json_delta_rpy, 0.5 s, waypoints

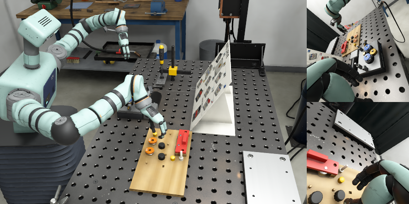R 625 -298 116, -1 0 -100, 70 -71 -1, 27, tips 13 20 104, 18 59 105, 4 59 105. L 467 248 193, 0 0 -100, -36 93 0, 35, tips 13 -16 104, 18 -63 105, 3 -63 105. Camera 640 -1135 814, -2 83 -55, 100 -1 -5

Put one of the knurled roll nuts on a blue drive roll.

{"right": {"position": {"x": 9.2, "y": -29.8, "z": -39.4}, "rotation": {"roll": -0.5, "pitch": -0.2, "yaw": -0.4}, "thumb": {"thumb_x": 0.1, "thumb_y": -0.2, "thumb_z": 0.0}, "index": {"index_x": 0.0, "index_y": -0.4, "index_z": 0.0}}, "left": {"position": {"x": 0.0, "y": 0.1, "z": 0.0}, "thumb": {"thumb_x": 0.1, "thumb_y": 0.3, "thumb_z": 0.0}, "index": {"index_x": 0.0, "index_y": -0.1, "index_z": -0.6}, "middle": {"middle_x": 0.0, "middle_y": 0.1, "middle_z": 0.0}}}
